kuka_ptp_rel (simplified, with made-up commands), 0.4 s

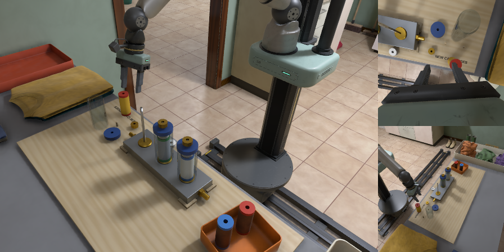R joints 28 51 20 75 -10 43 -27, 702 -163 143, 26 8 -96, 28 -96 0, 53. Torso joints 579. Base. Camera 1173 619 688, -54 -56 -63, -73 69 1

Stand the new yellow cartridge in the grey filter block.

PTP_REL {A1 1.51, A2 4.57, A3 -0.44, A4 -7.16, A5 -0.15, A6 3.48, A7 -2.93}
